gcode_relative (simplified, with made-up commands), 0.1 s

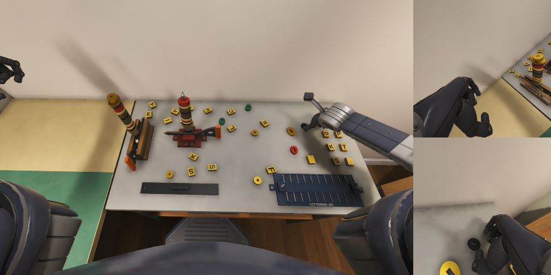R 526 -428 791, 13 12 -98, 65 -76 0, 23, tips 17 20 106, 16 73 108, 6 43 74, -10 40 66, -21 39 60. L 419 498 1079, -1 -9 -100, -98 18 0, 26, tips 16 -19 107, 16 -75 108, 6 -44 74, -10 -40 66, -21 -39 59. Base. Head 1 60. Camera 99 1 1410, 50 1 -87, 2 -100 0

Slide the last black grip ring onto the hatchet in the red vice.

T1 G91 G1 X0.8 Y1.1 Z-3.7 A0.0 B0.0 C0.0 S23.3
T2 G91 G1 X0.0 Y0.0 Z0.0 A0.0 B0.0 C0.0 S25.4
